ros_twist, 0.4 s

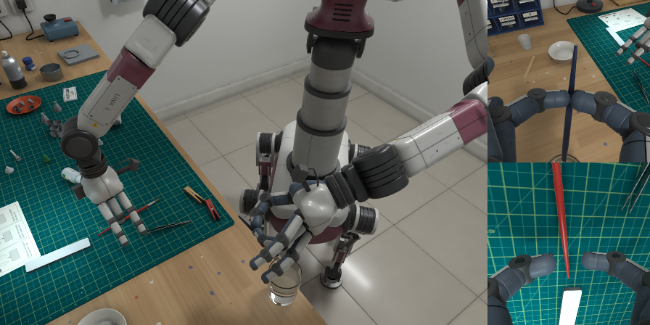R 555 -474 34, 7 12 -99, 59 79 14, 23, tips 0 -21 129, 23 102 129, 0 19 130, -23 102 129. L 670 -116 230, 39 -82 -41, -92 -39 -9, 0, tips 0 11 129, 23 -78 145, 0 -6 131, -23 -78 144. Camera 1047 -59 756, -71 -14 -69, -20 98 1

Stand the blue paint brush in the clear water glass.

right_twist: {linear: {x: 0.002, y: -0.005, z: -0.007}, angular: {x: 0.00, y: 0.00, z: 0.00}}
right_gripper: {position: 0.023}
right_thumb: {thumb_x: 0.000, thumb_y: 0.000, thumb_z: 0.000}
right_index: {index_x: 0.000, index_y: 0.000, index_z: 0.000}
right_middle: {middle_x: 0.000, middle_y: 0.000, middle_z: 0.000}
right_ring: {ring_x: 0.000, ring_y: 0.000, ring_z: 0.000}
left_twist: {linear: {x: 0.001, y: 0.000, z: -0.010}, angular: {x: 0.00, y: 0.00, z: 0.00}}
left_gripper: {position: 0.000}
left_thumb: {thumb_x: 0.000, thumb_y: 0.000, thumb_z: 0.000}
left_index: {index_x: 0.000, index_y: 0.000, index_z: 0.000}
left_middle: {middle_x: 0.000, middle_y: 0.000, middle_z: 0.000}
left_ring: {ring_x: 0.000, ring_y: 0.000, ring_z: 0.000}
